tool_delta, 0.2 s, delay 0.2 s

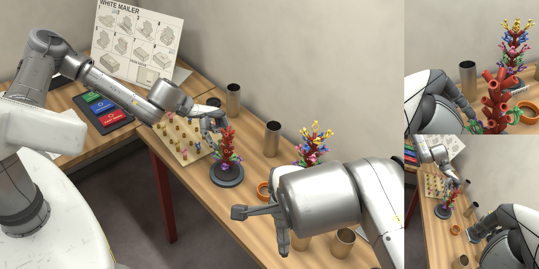R 113 572 364, 0 100 0, 10 0 99, 104, tips 9 -10 133, 25 112 135, 7 113 135, -11 113 131. L 30 841 804, 30 85 -43, -86 4 -52, 15, tips 15 -28 135, 16 -73 136, 7 -45 74, -11 -44 68. Base. Camera 960, -2 71 71, 100 3 0

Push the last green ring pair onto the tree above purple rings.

R500500500t500500500i500500500r500500500 L487493456502490483499t500499500i500501499m500501503r500501503 B500500500
